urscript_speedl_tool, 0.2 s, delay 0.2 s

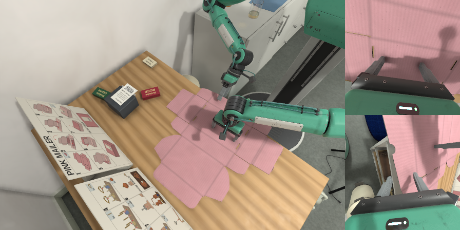R 212 758 533, -36 82 -45, -51 -58 -64, 60. L 193 753 329, 0 100 0, -78 0 63, 99. Base. Camera 770, -5 87 49, 100 6 0

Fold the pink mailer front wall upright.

speedl(in_tool([0.002, 0.087, -0.060, 0.08, 0.02, -0.05]), a=5) # right
rq_move(123) # right
speedl(in_tool([0.000, 0.000, 0.000, 0.00, 0.00, 0.00]), a=5) # left
rq_move(26) # left
set_base([0.000, 0.000, 0.00])
